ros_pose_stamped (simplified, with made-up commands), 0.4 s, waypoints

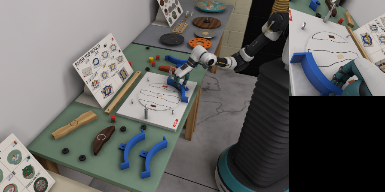R 501 -355 58, 3 -1 -100, 99 -11 3, 11, tips 15 33 124, 24 58 125, 6 59 125, -10 43 56, -22 42 51. Base. Camera 1263 675 970, -36 -70 -61, -89 46 -1
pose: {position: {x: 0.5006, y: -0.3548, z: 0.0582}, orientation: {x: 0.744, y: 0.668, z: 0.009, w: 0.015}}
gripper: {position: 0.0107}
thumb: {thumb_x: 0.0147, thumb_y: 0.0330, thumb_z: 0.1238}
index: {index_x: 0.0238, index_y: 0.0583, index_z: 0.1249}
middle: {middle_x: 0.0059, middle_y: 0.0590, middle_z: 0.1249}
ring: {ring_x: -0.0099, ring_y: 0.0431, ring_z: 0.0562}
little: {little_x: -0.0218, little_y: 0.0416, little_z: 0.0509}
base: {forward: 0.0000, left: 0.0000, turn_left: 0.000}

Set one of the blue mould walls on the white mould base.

pose: {position: {x: 0.5033, y: -0.3550, z: 0.0583}, orientation: {x: 0.744, y: 0.668, z: 0.008, w: 0.015}}
gripper: {position: 0.0000}
thumb: {thumb_x: 0.0147, thumb_y: 0.0379, thumb_z: 0.1224}
index: {index_x: 0.0232, index_y: 0.0548, index_z: 0.1237}
middle: {middle_x: 0.0059, middle_y: 0.0555, middle_z: 0.1238}
ring: {ring_x: -0.0100, ring_y: 0.0433, ring_z: 0.0561}
little: {little_x: -0.0214, little_y: 0.0416, little_z: 0.0508}
base: {forward: -0.0001, left: -0.0001, turn_left: 0.000}
